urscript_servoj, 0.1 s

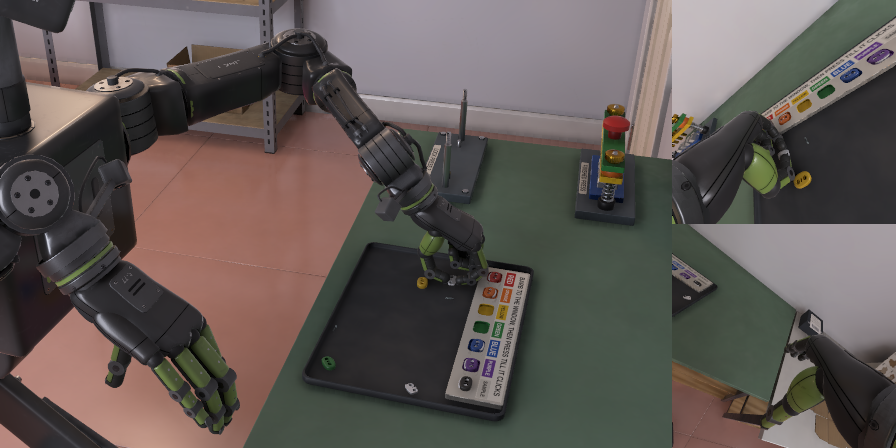R joints 114 72 -75 127 -92 95 -125, 384 -273 211, 0 0 -100, 100 0 0, 96, tips 15 -12 123, 21 106 124, 4 106 125, -13 107 122, -28 104 102. L joints 95 60 -102 108 55 -62 66, 538 282 2, 3 1 -100, -99 -12 -3, 1, tips 17 -34 106, 19 -56 108, 7 -44 69, -10 -41 61, -22 -40 55. Torso joints 247. Base. Camera 745 -843 789, -28 81 -52, 94 33 0
servoj([1.9920, 1.2571, -1.3074, 2.2237, -1.6004, 1.6505, -2.1882]) # right
rq_move(0) # right
set_thumb([0.015, -0.012, 0.123]) # right
set_index([0.021, 0.106, 0.124]) # right
set_middle([0.004, 0.106, 0.125]) # right
set_ring([-0.013, 0.107, 0.122]) # right
set_little([-0.028, 0.104, 0.102]) # right
servoj([1.6607, 1.0457, -1.7841, 1.8812, 0.9568, -1.0843, 1.1531]) # left
rq_move(252) # left
set_thumb([0.017, -0.034, 0.106]) # left
set_index([0.019, -0.056, 0.108]) # left
set_middle([0.007, -0.044, 0.069]) # left
set_ring([-0.010, -0.041, 0.061]) # left
set_little([-0.022, -0.040, 0.055]) # left
set_torso([0.247])
set_base([0.000, 0.000, 0.0000])

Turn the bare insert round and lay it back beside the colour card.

rq_move(243) # left
set_thumb([0.017, -0.030, 0.106]) # left
set_index([0.018, -0.060, 0.108]) # left
set_middle([0.006, -0.044, 0.069]) # left
set_ring([-0.010, -0.042, 0.061]) # left
set_little([-0.021, -0.040, 0.056]) # left
